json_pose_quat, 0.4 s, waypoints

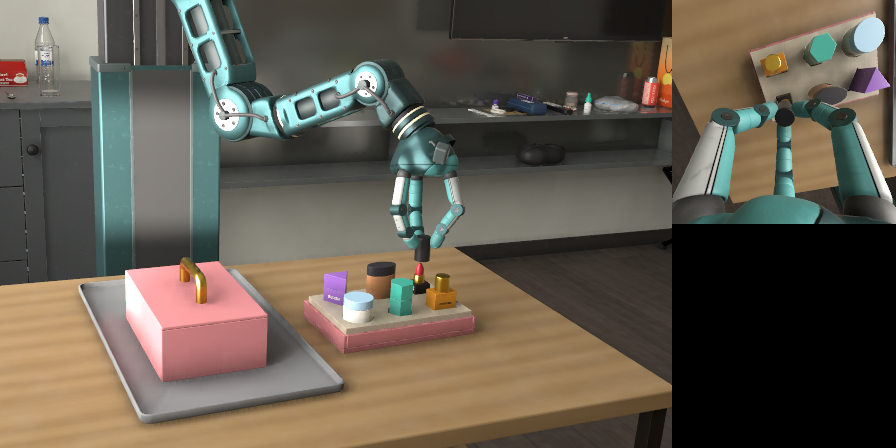R 511 263 115, 27 -6 -96, -66 -74 -14, 18, tips 0 -17 152, 16 10 152, -14 8 152. Base. Camera 1623 -352 514, -88 38 -29, 38 92 5
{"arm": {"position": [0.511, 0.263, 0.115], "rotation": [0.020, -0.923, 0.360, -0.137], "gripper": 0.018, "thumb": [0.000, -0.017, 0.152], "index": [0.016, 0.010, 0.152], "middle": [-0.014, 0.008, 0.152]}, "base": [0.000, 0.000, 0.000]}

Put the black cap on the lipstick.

{"arm": {"position": [0.511, 0.261, 0.101], "gripper": 0.004, "thumb": [0.000, -0.011, 0.149], "index": [0.008, 0.003, 0.148], "middle": [-0.006, 0.003, 0.147]}}
